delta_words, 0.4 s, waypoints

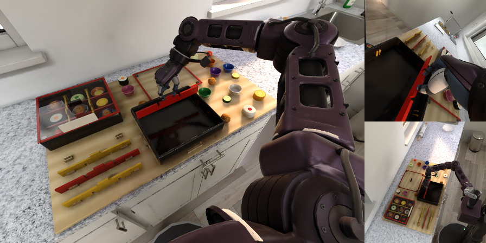R -47 375 408, 0 100 0, -85 0 -53, 15, tips 12 20 104, 12 58 105, 5 37 53, -9 36 47, -18 35 42. Base. Camera 1419, 0 79 62, 100 0 0

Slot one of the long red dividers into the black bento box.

R right 4 down 13 away 3 tipaway 0 close 15t502511497i501489497m500500500r500500500l500500500 B500500500
